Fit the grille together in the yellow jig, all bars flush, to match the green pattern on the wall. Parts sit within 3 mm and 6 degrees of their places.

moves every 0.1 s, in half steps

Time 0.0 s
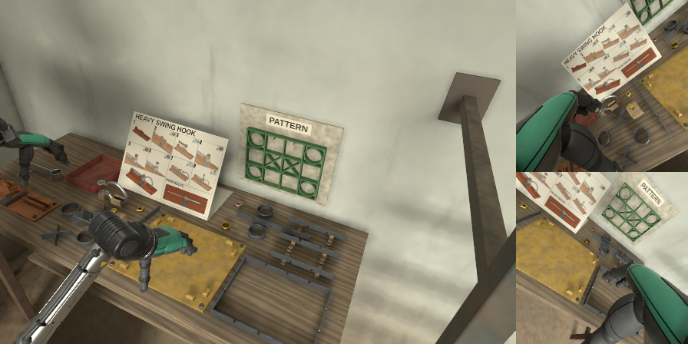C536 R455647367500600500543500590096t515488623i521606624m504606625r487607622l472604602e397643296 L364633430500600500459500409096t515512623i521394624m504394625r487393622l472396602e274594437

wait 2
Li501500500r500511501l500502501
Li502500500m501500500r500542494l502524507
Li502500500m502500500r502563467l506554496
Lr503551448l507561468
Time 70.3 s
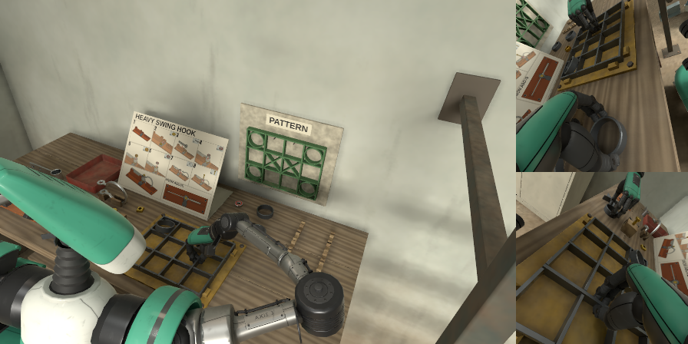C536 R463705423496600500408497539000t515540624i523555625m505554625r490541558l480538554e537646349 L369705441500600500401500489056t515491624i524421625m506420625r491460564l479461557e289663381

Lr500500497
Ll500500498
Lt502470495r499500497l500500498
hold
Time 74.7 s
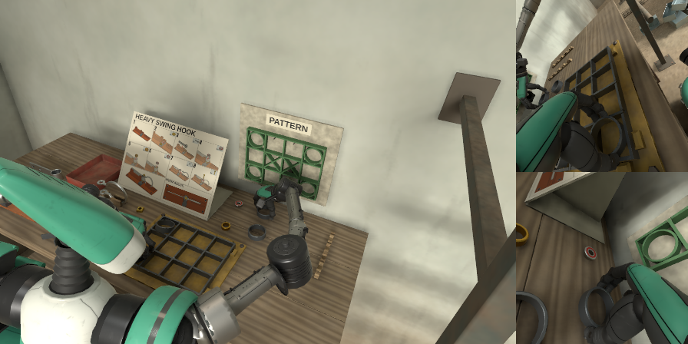C536 R515707485506599513440493580060t515507624i524581626m506583625r491540565l479539559e524650379 L416698423504599512401502514055t515491624i524421625m506420625r490457556l478458551e308649412

Rt502528496i499489498m500487497r500500497l501500497 L502504505483500508500
Rt502529496i499487498m500487497l501500497 L503504508481500509500
R498500499t502530495i499485498m500486497r500500497l501500497 L502502505486500507500
Rt502529495m500485497r500500497
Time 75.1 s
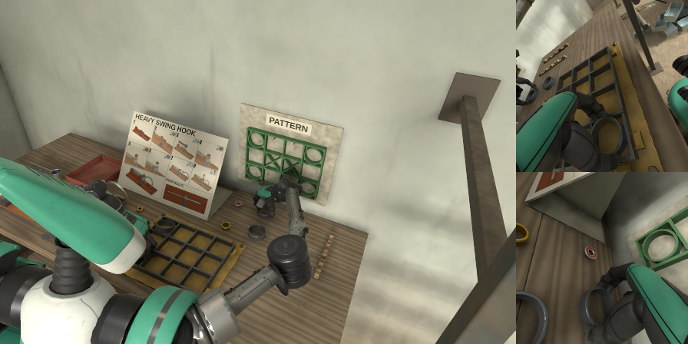C536 R515707485506599513440493580056t514510624i524580625m506582625r490540562l479539556e524650378 L416699424498600500401498515056t516491624i524421625m506420625r490457556l478458551e311649416

Rl500500498
Rr500500497l500500498
hold
R497488496r500501498l500501498 Lt501485499i499508499m500508498
R493466490500502500500 L500498500t499500500i500501500m500501500
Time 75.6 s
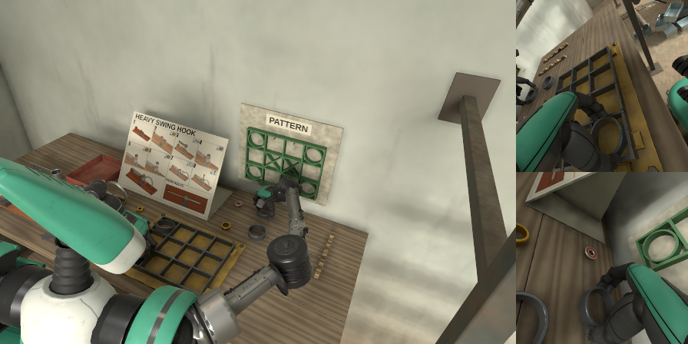C536 R515707485506599513440493580055t514510624i524580625m507582625r491540558l479540553e525650378 L416699424498600500401498514056t516491624i524421625m506420625r490457556l478458551e311649416

R485448475499504502500 L500496500t500501500i500499500m500499500
R470444455500506504500t503529495r499501499l500501499 Lt500501500i500498500m500498500
R455452435500508504500 L501482503500498500500t500501500i500498500m500498500e503484499
R447462424499512506500 L503456508499494502500t500502500i500497500m500497500
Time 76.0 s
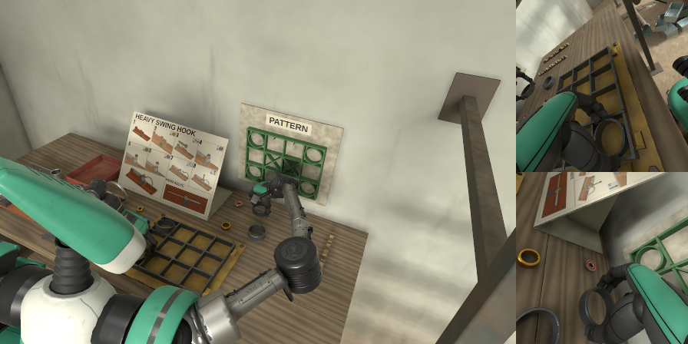C536 R510697477504599513444492582055t515510624i524580625m507581625r490541557l478541552e529643369 L416698424498600500401498514060t515494624i524419625m506418625r490457556l478458551e311648416

R442470417497514507500m499486497r500501499l500501499 L509442524495482506500t500504500i500491500m500492500r500502504l501502503
R439480414496514509500 L515448544489466510500t500502500l501503504
R437484413496514509500 L519464562485456513500i499495500r500502507l500501504
R437486413498516510500 L520476567484452515500t500499500r500500504l500501502
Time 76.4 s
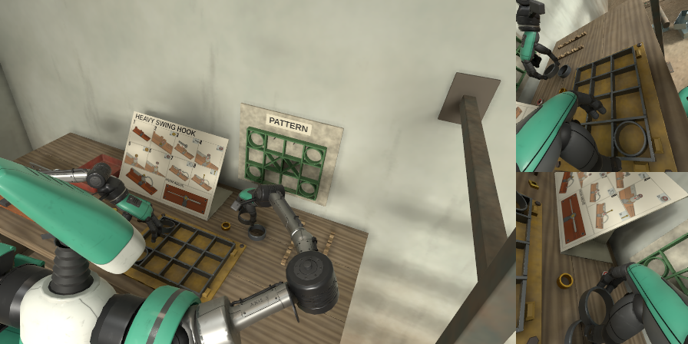C536 R497692460500599511453490588055t516510624i524580625m506581625r490542556l478542551e534638354 L418688432493599492400493494071t515497624i524411625m506411625r490459560l478460554e316643418

R437486413498516510500 L519486564485452517500r500500502l500500502e545470521
R439490414496514509500 L519490562486452516500r500500502e547466518
R444496421497512507500 L520494565486452516500r500500502l500500502
R451502431497510505500 L520496571486452516500r500500502
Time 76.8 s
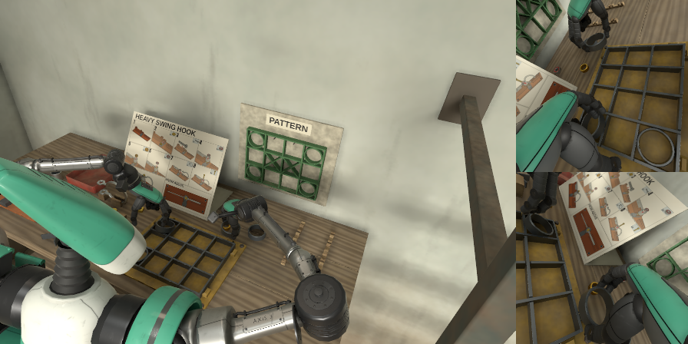C536 R486691445495599511462488592055t516510624i524580625m506581625r490542556l478542551e536639341 L422686443488597479407482467070t515496624i524411625m506411625r490459563l478460556e326637422

R462516445498506504500 L518506566487458514500r500500502l500500502
R473528463496504503500 L514520555491468509500
R485528480 L510524536496482505500r500501501
R493516492 L505516518499492502500l501500501
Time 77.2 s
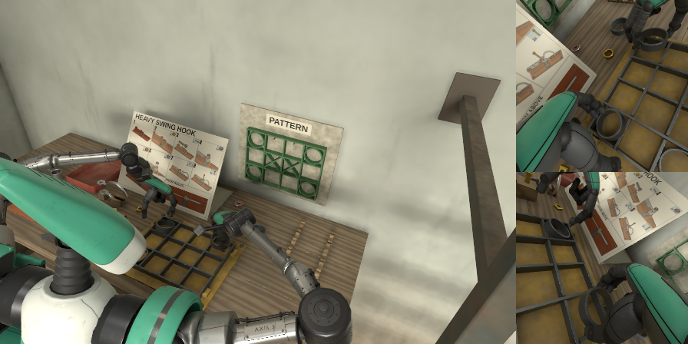C536 R479695435493599510466488593055t516510624i524580625m506581625r490542556l478542551e538642337 L425689455487593467421470446070t515496624i524411625m506411625r490459566l478460558e334636426

Rt501529494m500486497r500501499 L501504503502498501500
hold
Ll500501501
Lt500497500i500502500m500503500
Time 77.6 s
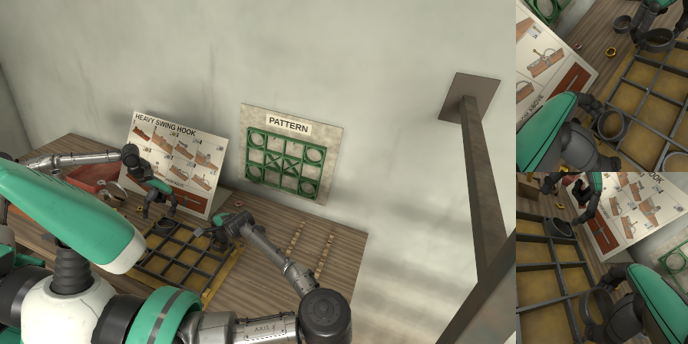C536 R478696435493599509466489593055t515510624i524580625m506581625r490543556l478542551e538642337 L425689456487594467422470445070t515496624i524411625m506411625r490460566l479461559e334636426

R497504501498500499500 Lt500492500i500508500m500508500
R497508501 L500498500t500488500i500511500m500512500
R497512501498498499500 Lt500489500i500511500m500512500
R500510500 Lt500490500i500512500m500512500
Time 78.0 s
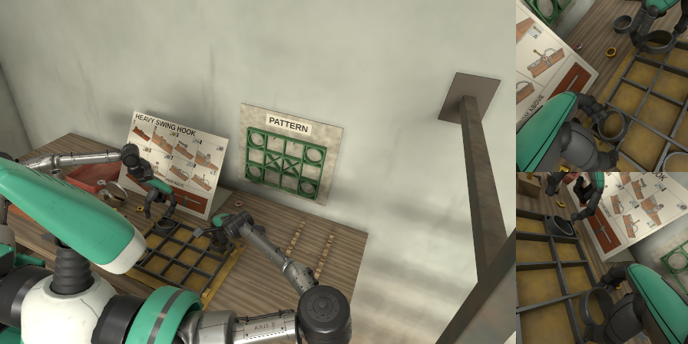C536 R478697435493599508466490593055t515510624i524580625m506581625r490543556l478542551e537642338 L425689456487594467422470445049t515485624i524422626m506422626r490460566l478461560e334636426

R501508503 Lt500490500i500512500m500512500
R503504504 Lt500491500i500511500m500506500
R501502503503502499500 Lt500491500i500506500m500506500
R501502498505502498500 Lt500498499m500503499l501500499
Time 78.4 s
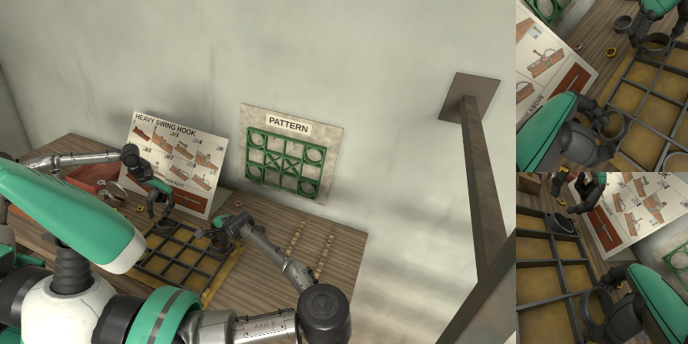C536 R478699436494599509466490593055t515510624i524580625m506581625r490543556l478542551e537642339 L425689456487594467422470445026t515474625i524435626m506433626r490460566l478461560e334636426

R501504494508500497500 Lt500490497i499507498m500509497r500499498l501499498
R502504492508500497500t500529495 Lt499500500i500501500m500501500r500499500l501500500
R503504493 Lt500493499i500504499m500503499r500500499l500500499
R504502497501500498500 Lt500503502i501497501m500497502r500500501l500500501
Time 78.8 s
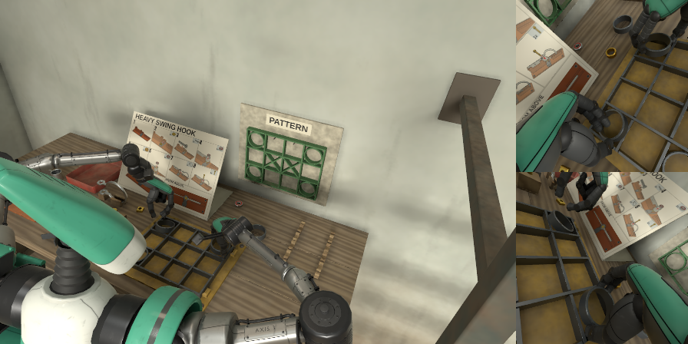C536 R479700435495599513466486593055t515511624i524580625m506582625r490543556l478542551e538644337 L425689456487594467422470445017t515469624i523438625m506437624r490459565l479461559e334636426

R501504498498500495500 Lt500501501m500498501
R498506499494500489500 Lr500500501
R495508502492500483500 Li500499500
R492508503491500481500
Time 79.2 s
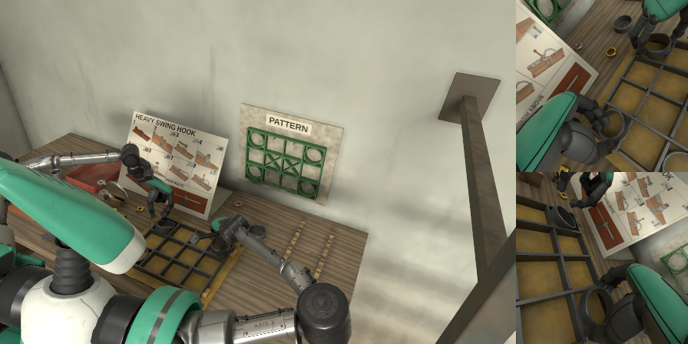C536 R479700435502599510465491593055t515511624i524581625m506582625r490543555l478542551e537640340 L425689456487594467422470445020t515470625i524436626m506436625r490460566l479461560e334636426

R495506502493500486500
hold
hold
hold
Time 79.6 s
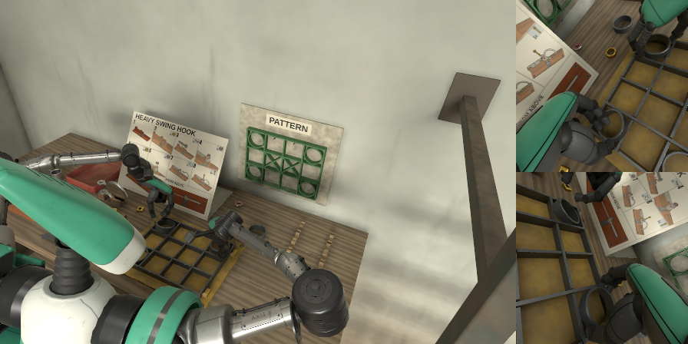C536 R478701435508599508465495593055t514510624i524580625m506582625r490543556l478542551e535636343 L425689456487594467422470445020t515471625i524436625m506436625r490460566l479461560e334636426

L500502500t500499500i500501500m500501500
L499506497
L498510495502500501500
L499510493
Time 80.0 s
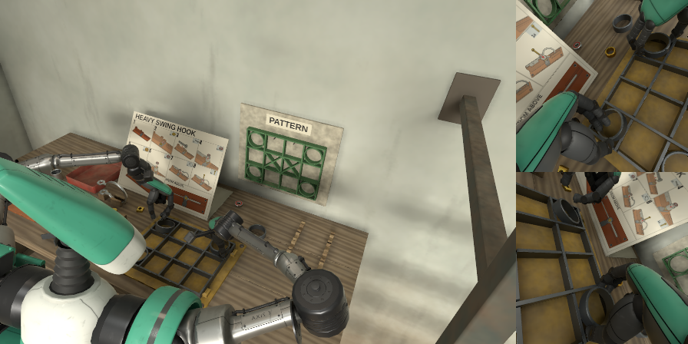C536 R478701435508599508465495593055t514510624i524580625m506582625r490543556l478542551e535636343 L425690455487594468422470445018t515470625i524437625m506436625r490460566l479461560e334637426

L499510493504502500500e497494496
Rt503529495i498486498 L500510496
L500510496
L498512495502500501500
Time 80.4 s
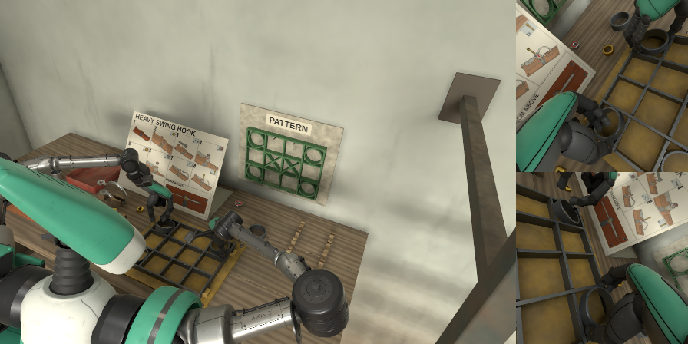C536 R478701435508599508464495593055t514510624i524580625m506582625r490543555l478542551e535636343 L425693454487594470422471445018t515470625i524437625m506437625r490460566l479461560e333636426

L498512495
L500510496
L499510497
L499512497
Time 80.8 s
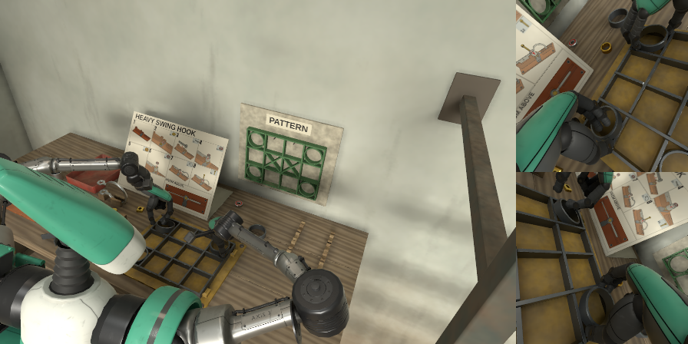C536 R478701435508599508464495593055t514510624i524580625m506582625r490543555l478542551e535636343 L425695453487595471422472445018t515470625i524437625m506437625r490460566l479461560e333637426

L497512496
L497512496
L497510496
L499510497
